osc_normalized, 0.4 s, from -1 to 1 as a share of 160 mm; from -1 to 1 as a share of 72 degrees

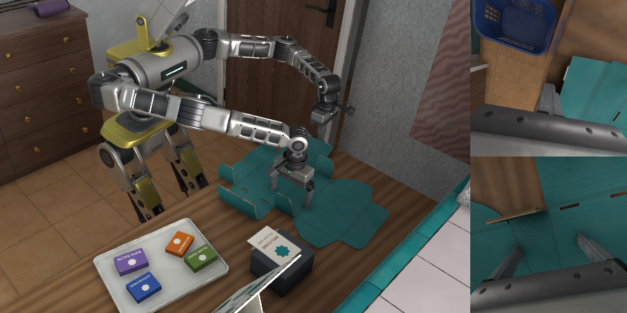R 582 -12 15, 0 0 -100, -100 3 0, 108. L 503 319 16, 1 0 -100, -3 -100 0, 0. Base. Camera 1043 -920 928, -47 64 -61, 79 61 3

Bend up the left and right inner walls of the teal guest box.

[0.000, 0.000, 0.000, 0.000, 0.000, 0.000, -1.00, -0.006, -0.092, 0.046, 0.000, 0.000, 0.000, 0.99, 0.000, 0.000, 0.000]
